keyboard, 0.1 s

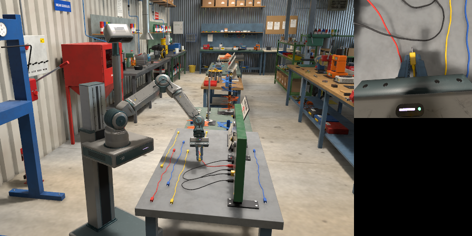R 134 721 1658, 0 82 -57, -100 0 1, 12. Base. Camera 773, 0 28 96, 100 0 0

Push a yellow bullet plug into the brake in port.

> d4 r16 s9 q5 x12
